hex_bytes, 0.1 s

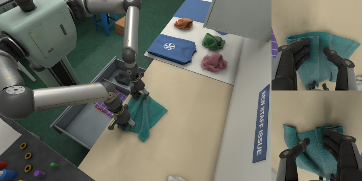R -76 779 322, 24 96 -11, -83 26 48, 32, tips 0 -26 145, 23 24 146, 0 24 146, -23 24 146. L 2 780 516, 22 97 -14, 84 -26 -47, 33, tips 0 27 145, 23 -24 146, 0 -24 146, -23 -24 146. Base. Camera 1592, -4 81 59, 100 4 0

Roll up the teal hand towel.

8018237FA800800800BB68008008008008008008008008008008008008007E6801800800800BBB800800800800800800800800800800800800800800800
